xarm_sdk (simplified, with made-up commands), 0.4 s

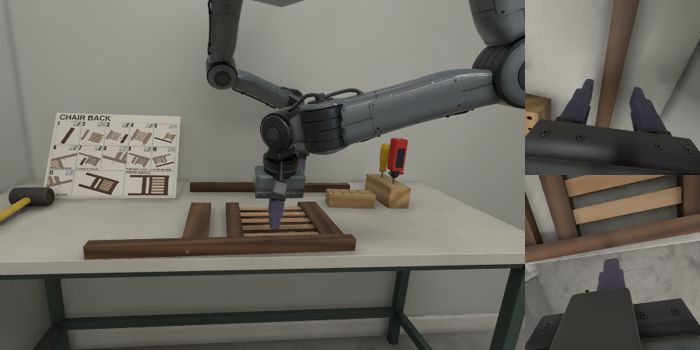R -13 -18 91, 12 23 -97, 88 -47 0, 0. L 375 334 71, 0 0 -100, 50 86 0, 54. Base. Camera -401 -497 349, 57 78 -25, 81 -58 4
right.set_servo_cartesian([-13.2, -17.7, 90.6, -180.0, -14.9, 61.7])
right.set_gripper_position(0)
left.set_servo_cartesian([375.0, 334.5, 71.2, 179.9, 0.0, 149.8])
left.set_gripper_position(489)
base.move(0.0, 0.0, 0.0)

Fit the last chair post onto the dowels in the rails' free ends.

right.set_servo_cartesian([-12.9, -18.0, 90.6, -180.0, -14.9, 61.7])
left.set_servo_cartesian([374.7, 333.2, 61.3, 179.8, -0.1, 149.9])
base.move(-0.1, 0.0, 0.0)
